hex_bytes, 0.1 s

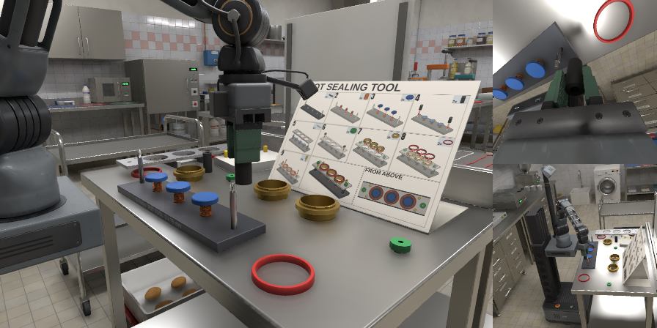R -6 109 508, 0 100 0, 33 0 -94, 26. Base. Camera 273, 0 24 97, 100 1 0

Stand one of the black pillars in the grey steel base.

7E678A7FB800800800D44800800800
